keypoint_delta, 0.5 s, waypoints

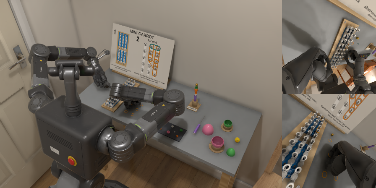R -115 1135 1104, -2 100 -2, 68 3 73, 0, tips 17 36 107, 18 59 109, 7 43 74, -10 40 66, -22 39 59. L -255 1060 1210, 41 5 -91, -10 -99 -10, 0, tips 18 -40 105, 19 -52 107, 6 -44 68, -10 -42 60, -22 -40 55. Base. Camera 1132, -4 69 73, 100 5 0

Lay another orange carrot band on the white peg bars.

R497484497505502505505500505t500504500i502490499m500500499r500500500l500500500 L500500500t500499500i500501499m500500500r500500500l501500499 B500500500
